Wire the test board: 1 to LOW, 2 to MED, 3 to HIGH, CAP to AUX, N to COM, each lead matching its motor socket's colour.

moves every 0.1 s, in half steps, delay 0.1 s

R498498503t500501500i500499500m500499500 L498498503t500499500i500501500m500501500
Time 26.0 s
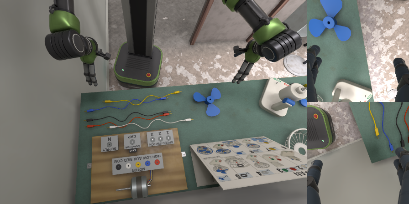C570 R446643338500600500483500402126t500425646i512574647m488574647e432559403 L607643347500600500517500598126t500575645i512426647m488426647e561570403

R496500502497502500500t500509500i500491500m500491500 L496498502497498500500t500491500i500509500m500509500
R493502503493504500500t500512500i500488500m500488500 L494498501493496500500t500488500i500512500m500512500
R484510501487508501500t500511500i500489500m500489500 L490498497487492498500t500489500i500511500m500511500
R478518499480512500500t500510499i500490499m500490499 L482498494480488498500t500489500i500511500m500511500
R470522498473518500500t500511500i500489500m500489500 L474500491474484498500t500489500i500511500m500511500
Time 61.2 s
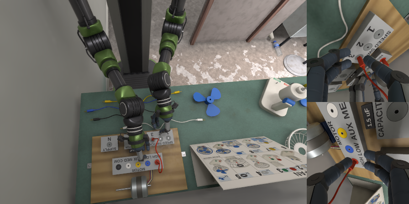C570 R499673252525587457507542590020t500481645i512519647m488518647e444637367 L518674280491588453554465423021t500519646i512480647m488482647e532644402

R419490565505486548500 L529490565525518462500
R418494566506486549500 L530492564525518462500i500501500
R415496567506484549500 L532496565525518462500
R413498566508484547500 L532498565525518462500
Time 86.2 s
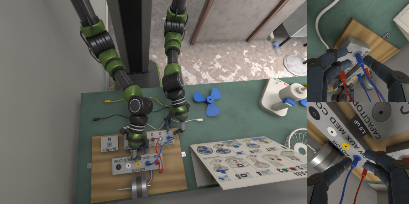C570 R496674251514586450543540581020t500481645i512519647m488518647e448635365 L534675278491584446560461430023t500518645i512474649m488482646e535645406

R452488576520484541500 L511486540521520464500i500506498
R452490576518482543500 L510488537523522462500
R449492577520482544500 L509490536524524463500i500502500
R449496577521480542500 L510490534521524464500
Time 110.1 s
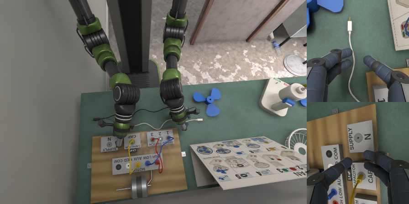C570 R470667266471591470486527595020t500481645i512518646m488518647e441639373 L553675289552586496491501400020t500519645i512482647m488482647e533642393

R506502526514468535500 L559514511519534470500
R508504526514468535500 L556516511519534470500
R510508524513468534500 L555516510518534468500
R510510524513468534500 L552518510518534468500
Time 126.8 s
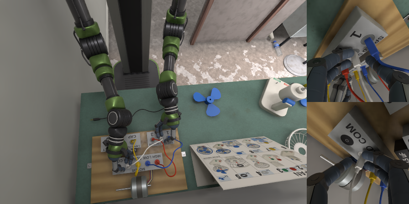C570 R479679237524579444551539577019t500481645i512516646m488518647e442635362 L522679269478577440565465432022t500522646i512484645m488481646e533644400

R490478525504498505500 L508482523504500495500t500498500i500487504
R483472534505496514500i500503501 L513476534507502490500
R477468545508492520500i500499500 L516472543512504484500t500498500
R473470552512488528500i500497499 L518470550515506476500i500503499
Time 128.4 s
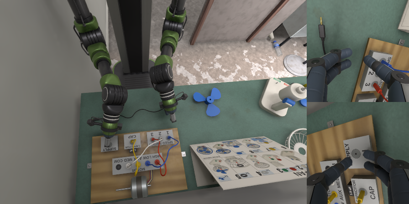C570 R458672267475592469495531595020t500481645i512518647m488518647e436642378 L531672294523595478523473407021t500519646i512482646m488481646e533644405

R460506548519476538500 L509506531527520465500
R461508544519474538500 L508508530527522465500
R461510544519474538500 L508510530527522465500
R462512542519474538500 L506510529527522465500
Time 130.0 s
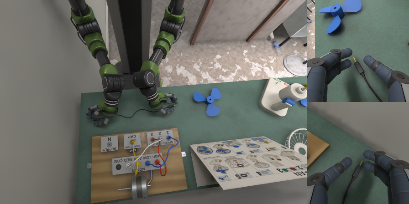C570 R436681290428562468439467572020t500481645i512518647m488518647e427645397 L536682310578563502475534409021t500519646i512482646m488481646e531644405

hold
hold
hold
hold
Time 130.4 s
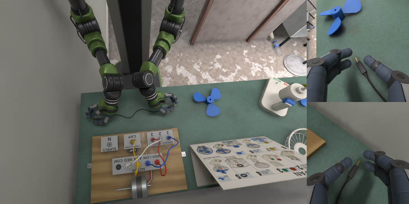C570 R435683291427560467438463569020t500481645i512518647m488518647e426645399 L537683311580560502474538411021t500519646i512482646m488481646e531644405

hold
hold
R500498503
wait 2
R506506505500496500500 L496506502500506500500
R511514508500490500500 L492516504500512500500
R517524510500482500500 L489526505500516500500
R519532511500478500500 L486534505500518500500
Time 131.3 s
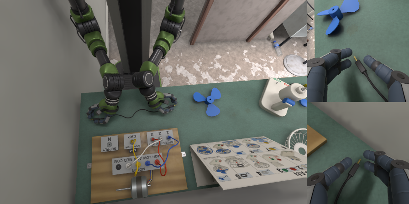C570 R436684291428560465436463567020t500481645i512518647m488518647e426645400 L536684311580560499471538412021t500519646i512482646m488481646e531644406

R515536511500482500500 L488536503500514500500
R508534506 L492534501
R503530502 L496528502
R502522501500498500500 L500522503
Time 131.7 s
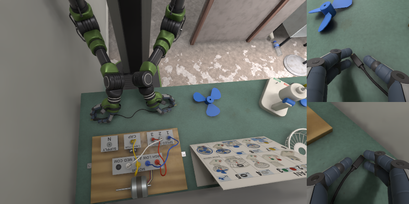C570 R439689292432560458430463561019t500482645i512518647m488518647e425645403 L534690311580560493465538414019t500518645i512482646m488481646e532645408

Rt500498501 L501520506t500503501
Rt500501501i500496500m500496500 L503518507502500501500t500499501i500504500m500504500
Rt500501502i500495500m500495500 L501516508t500499502i500505500
Rt500501502i500495500m500495500 Lm500504500
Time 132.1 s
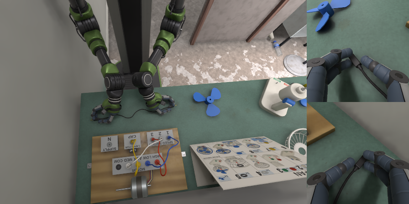C570 R439690292432559457430464561013t500487644i512517647m488517647e425645402 L534690310580559492464536414013t500513643i512483646m488483646e532644408

Rt500496502i500495500m500499500 Lt500505502i500505500m500499500
Ri500495500 Li500505500
Ri500495500 Li500505500
Ri500495500 Li500505500
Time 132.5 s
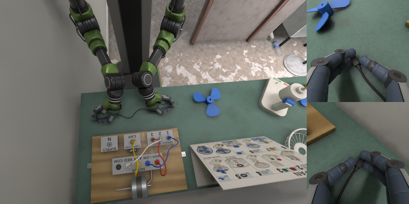C570 R439690292432559457430464561008t500488644i512511647m488516647e425645402 L534690310580559491464536414009t500511643i512489647m488482647e532645408

Ri500495500 Li500505500
Rt500498501i500499500m500498499 Li500505500
Rt500507498i500494497m500491497 Lt500499501i500503499m500504499
Rt500515493i500488494m500484494 Lt500490496i500509495m500512496
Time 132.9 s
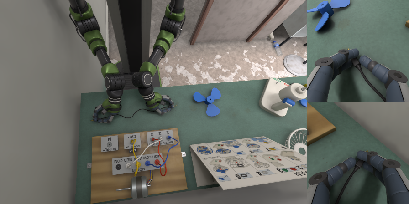C570 R439690292432559457430464561006t500488644i512507647m488515647e425645403 L534690310580559491464536414006t500512643i512494647m488482647e532645408

Rt500520489i500483491m500479491 Lt500482491i500515491m500519493
Rt500517490i500487493 Lt500483491i500515492m500520492
Rt500515492m500478490 Lm500520492
Rt500514493 Lm500519493
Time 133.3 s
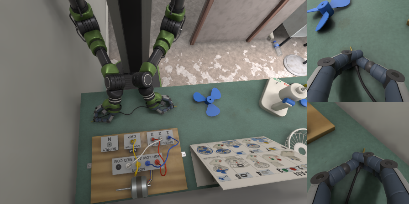C570 R439691292432559457430463561000t500494641i512499643m488514646e425645402 L534691311580559492464537414000t500505641i512501643m488484646e532645408

Rm500478491
Rm500479491
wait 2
R496506505501504496500 L501508506498496503500
R495500504499508492500 L502502504495492506500
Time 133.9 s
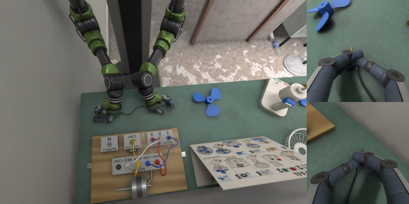C570 R439691292432559457430462560000t500494641i512499643m488514646e425645402 L534691311580559492464538415000t500505641i512501643m488484646e532645408

R494490501498514486500t500514494m500478490 L500494503490484510500
R497478498496518482500 L498486499487478515500t500487494m500521491
R497464493492524477500 L495474496480472520500
R500454490490526473500t500509496i500494497m500481492 L495462494476466522500
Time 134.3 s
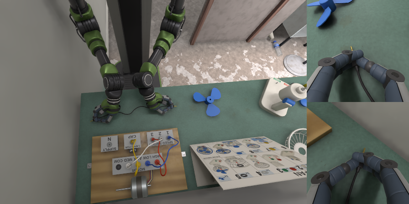C570 R439689292433564462432468566000t500494642i512499643m488514646e425645402 L534690311577563496469532410000t500506641i512501643m488485646e532645407

R500448490487530471500t500503500i500499500m500486495 L493458493474464523500t500491496i500507496m500516493
R499446487488532469500t500501500i500500501m500487495 L491458491474464523500t500497499i500502499m500512495
R501446486488532469500t500502500 L489458492472464525500t500498500i500501500m500510496
R501446486488532469500t500505498i500498499 L486458492472466525500
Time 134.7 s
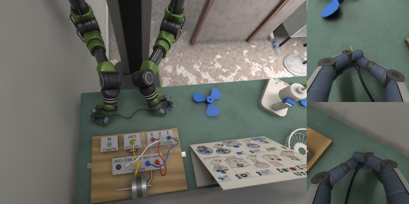C570 R439681290439572468440483578000t500491643i512500644m488514647e426645400 L532684309569573500484515402000t500507642i512500643m488485646e531644406

R502446484488530469500 L483458493472466525500
R502444484488530469500 L481458492472466525500t500495499
R500444483486530468500 L477460491470468525500
R500444483487530466500 L474462491470468525500i500503499
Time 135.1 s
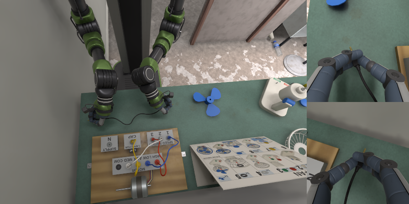C570 R439673287447580473452498588000t500491644i512500644m488513647e427645397 L530677308558582501502499400000t500508643i512500644m488485646e531644404

R501446481487530466500 L471462492468470527500t500495498
R503444482487530466500 L470462491470470528500
R503446482486528468500 L467464488469472529500t500494498m500511497
R504446481486528468500 L463466486469474529500
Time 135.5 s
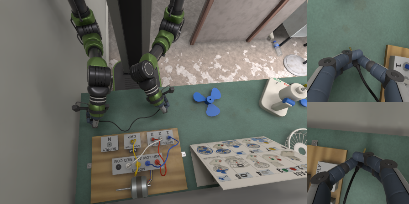C570 R440664284459588475468512594000t500491644i512500644m488513647e429644392 L525672306546589495521484404000t500508643i512500644m488485646e530644403

R504448481486528468500 L459470485469476529500
R504446481486528465500 L457470484467476528500
R504448481486528465500 L452474480468478531500t500494497i500504498m500512495
R507448480486526465500 L449476478467478533500
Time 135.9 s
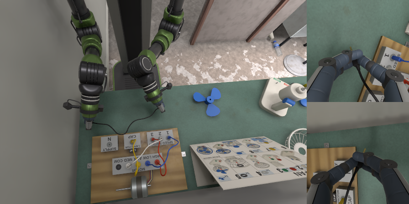C570 R441656281472592474487523596000t500491644i512500644m488513647e430644388 L518667303533593484537472412000t500508644i512500644m488485647e529644402

R508450479486526465500 L444478475467480533500
R507452480486526465500 L441482472467480533500
R507454480484526464500 L436486469467482535500
R508454479483524466500 L433490466467484535500
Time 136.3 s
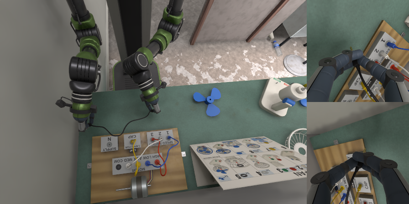C570 R442649277486594470506531595000t500491644i512500644m488513647e430643384 L509664298518593469552464423000t500508643i512500644m488486647e528644402

R510456480483524466500 L428494463467486535500
R510458480484522464500 L426498459467486535500
R510460480484522464500 L419504451470488535500
R511462478483522463500 L412508444473492535500
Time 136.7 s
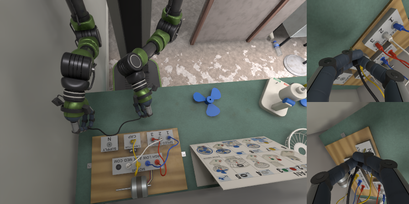C570 R444642273500593462525536590000t500491644i512500644m488513647e431643381 L497663291504588453566463434000t500508643i512500644m488486647e527643400

R512464479483522463500 L404514435477496528500
R515468479483520463500 L397518428482500522500
R520470475484518464500 L391524422487504515500t500493497i500505498m500513495
R523472472486514465500 L391526419493508510500t500490496i500507497m500515494
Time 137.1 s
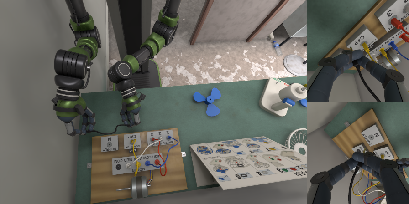C570 R446636269514587453543537582000t500491644i512500644m488513647e430643380 L481665280493582443572465441000t500508643i512500644m488486647e521641394

R528474468487512471500 L400528423495510506500t500488495i500509496m500516493
R531476468490508476500 L413526430498510503500t500486493i500510495m500518492
R531482471492504484500 L433522446499508502500t500484492i500511494m500520491
R528486475494500491500 L453514463t500482490i500513493m500522490
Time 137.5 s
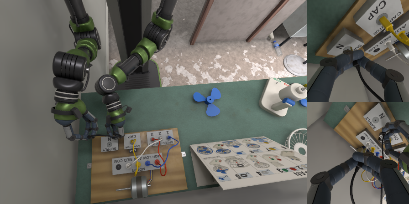C570 R451632264525581447554534577000t500491643i512500644m488513647e431642378 L465670267487580441571466438000t500507643i512502644m488486647e512636382

L474508481500504500500
R512494494 L489502492t500485492i500511494m500521491
Lt500491496i500506496m500516493
Lt500496499i500502499m500512495
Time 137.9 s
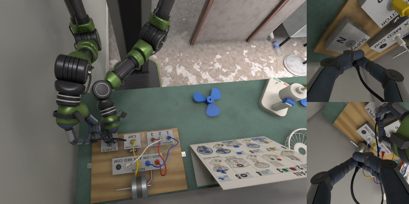C570 R454631261527579445555534576000t500491643i512500644m488513647e432641375 L461672263486580442570466437000t500506643i512502644m488486647e507632377

hold
hold
Lt500493497
R500498503
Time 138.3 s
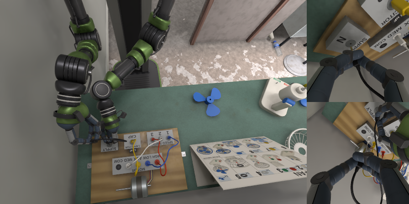C570 R454631261527579445555534576000t500491643i512500644m488513647e432641375 L461672263486580442569466437000t500508644i512501645m488486647e507632377

hold
hold
L503504502
L504510501
L503514500
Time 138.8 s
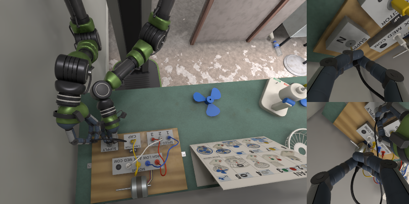C570 R454631261527579445555534576000t500491643i512500644m488513647e432641375 L461672263486580442569466437000t500508644i512501645m488486647e507632377

L501514496
L496512492
L496510492
L495510494
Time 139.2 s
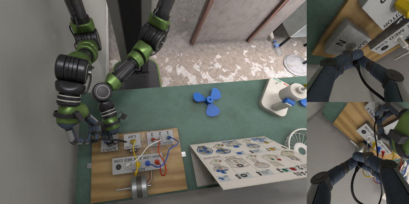C570 R454631261527579445555534576000t500491643i512500644m488513647e432641375 L460675262486580442569466437000t500508644i512501645m488486647e507632376

L497510498500500497500
L499510502499500494500
L499508504499500494500
L501508506
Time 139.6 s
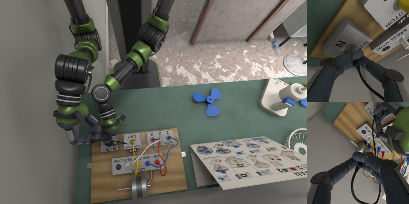C570 R454631261527579445555534576000t500491643i512500644m488513647e432641375 L460676261487580441569465437000t500508644i512501645m488486647e506631375

L501506506500500497500t500492497i500505498m500513495
L502504504t500490495i500506496m500515494
Lt500487494i500508495m500516493
Lt500485492i500510494m500518492
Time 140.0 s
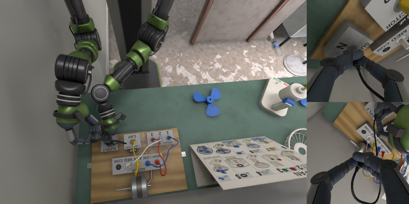C570 R454631261527579445555534576000t500491643i512500644m488513647e432641375 L460677262489580441568463437000t500507643i512502644m488486647e505631375

Lt500483491i500511494m500520491
Lt500482490i500513493m500522490
L502504501i500512493
L502512501
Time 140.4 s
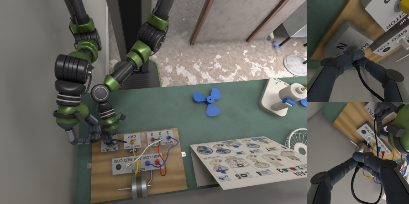C570 R454631261527579445555534576000t500491643i512500644m488513647e432641375 L460677262489580441568463437000t500506643i512503644m488486647e505631375

L502520501
L503526502
L502530504
L503534502
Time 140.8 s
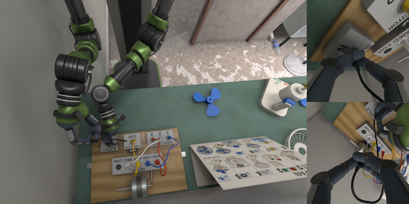C570 R454631261527579445555534576000t500491643i512500644m488513647e432641375 L460679261488580441568463437000t500506642i512503644m488486646e505630374

L503534502
R500500500501500498500 L503528502
L502520504t500481490m500520492
L502504504
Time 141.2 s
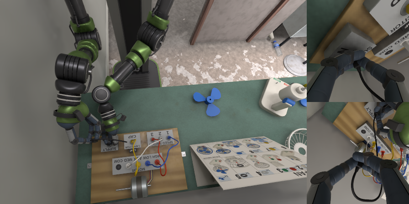C570 R454631262527579445555534576000t500491643i512500644m488513647e432641375 L460680261488579440569463437000t500507643i512503643m488488645e505630374

L503496502
hold
L502498504
hold
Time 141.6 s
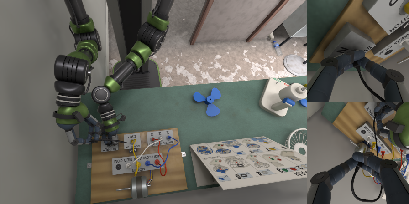C570 R454631261528579446555533577000t500491643i512500644m488513647e432641375 L460680261488580441568464437000t500507643i512503643m488487646e505630374

hold
L502500504
hold
hold
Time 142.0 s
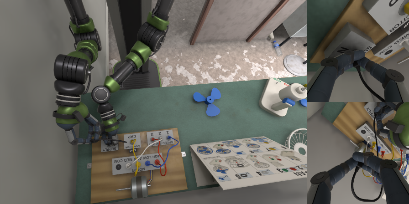C570 R454631261528579446555533577000t500491643i512500644m488513647e432641375 L460679262489580441568464437000t500507643i512503643m488487646e505630374

Lt500486493i500508495m500516493
Lt500495498i500503498m500506498
Lt500501500i500499500m500499500
Lt500502500i500498500m500498500
Lt500503500i500497500m500497500
Lt500504500i500496500m500496500
Lt500507502i500486502m500493500
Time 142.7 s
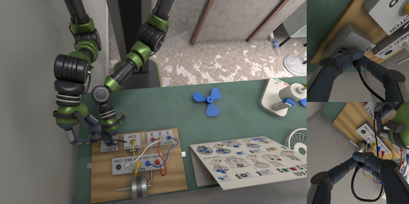C570 R454631261528579446555533577000t500491643i512500644m488513647e432641375 L460680262489580441568463437000t500509643i512501644m488484647e505630375

Lt500507502i500484502
Lt500506502i500486502m500498500
Lt500504501i500491502m500503500
Li500494502
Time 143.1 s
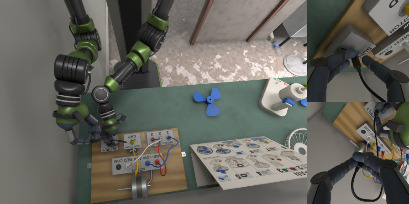C570 R454631261528579446555533577000t500491643i512500644m488513647e432641375 L460680262489580441568463437016t500516645i512488645m488478647e505630375

Li500494502
R502500501 Li500493502
R504504498 L502496504i500493502
R506508495 L503492507i500492502
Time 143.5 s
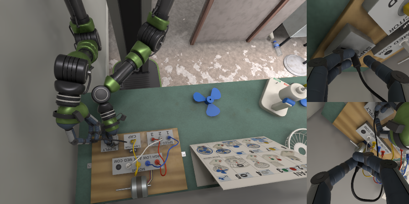C570 R454631261528579446555533577000t500491643i512500644m488513647e432641375 L460679262489580441568463437018t500518645i512485646m488482647e505630375

R508518489 L507484517i500492502
R510528483 L513474527
R515538476 L530464541i500498500
R518544471 L546460553i500503499
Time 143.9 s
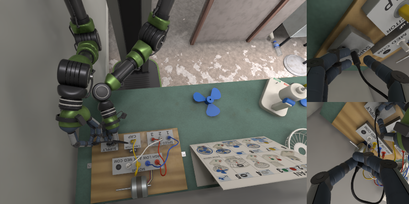C570 R455635259528579446555533577000t500491643i512500644m488513647e432641375 L461677264489580441568463437022t500518645i512478648m488482647e507632377

R521548468 L570466563i500504499
R522550466 L588476566
R522550466 L594488561
R522550466 L590496553
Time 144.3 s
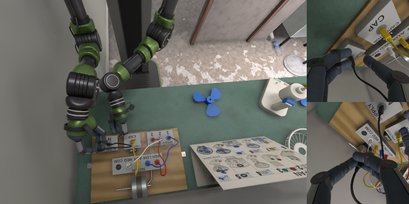C570 R458643253528579446555533577000t500491643i512500644m488513647e433641373 L472672274489580441568463437020t500518645i512481647m488482647e515638386

R522550466 L572502540
R519552467 L553504529
R518554468 L533502516
R518554468 L516500509
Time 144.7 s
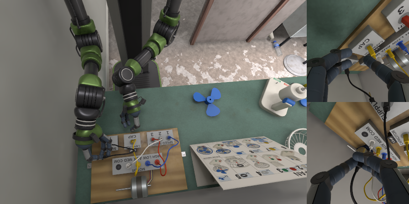C570 R461651248528579446555533577000t500491643i512500644m488513647e434640371 L483672280489580441568463437020t500519645i512481647m488482647e523642396

R518554468
R517554470
R515556472
R516556475
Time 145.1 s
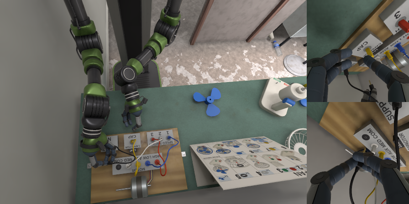C570 R464660242528579446555533577000t500491643i512500644m488513647e435639368 L484672280489580441568463437020t500519645i512481647m488482647e524643397

R514552478t500508497m500489496
R513546482
R508536489
R506524492
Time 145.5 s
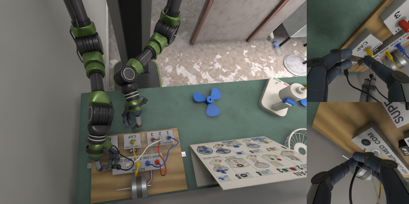C570 R466669238528579446555533577000t500492643i512500644m488514647e436638365 L484672280489580441568463437020t500519645i512481647m488482647e524643397

R502514497
hold
hold
hold
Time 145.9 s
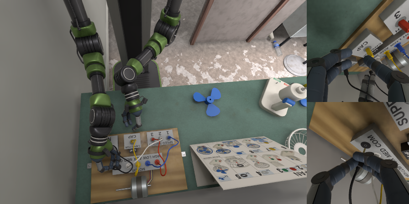C570 R466671237528579446555533577000t500492643i512500644m488514647e436637364 L484672280489580441568463437020t500519645i512481647m488482647e524643397

hold
R502506501
R504512498
R505516496
R507514493
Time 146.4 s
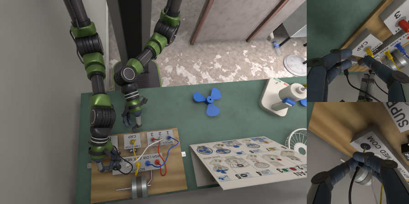C570 R467673237528579446555533577000t500492643i512500644m488514647e436637364 L484672280489580441568463437020t500519645i512481647m488482647e524643397

R509512494
R509510494499500502500
R508510496
R506510499498500503500
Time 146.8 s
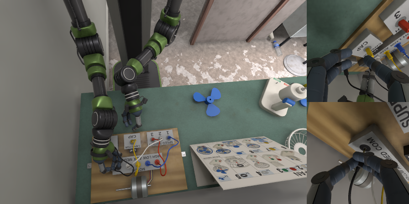C570 R468675236527579446555534577000t500492643i512500644m488514647e437636363 L484672280489580441568463437020t500519645i512481647m488482647e524643397

R503510502495500506500
R503510507493500507500
R501508508
Rt500509496i500496498m500486495
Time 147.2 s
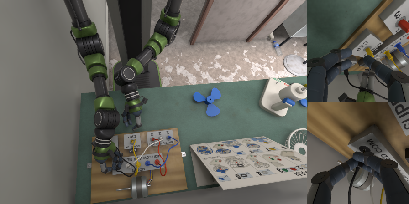C570 R468676236525578443554537576000t500492643i512500644m488514647e438636363 L484672281489580441568463437020t500519645i512481647m488482647e524643397

Rt500511495i500494497m500485494
Rt500514493i500492496m500483493
Rt500516492i500491495m500481492
Rt500518490i500490494m500479491
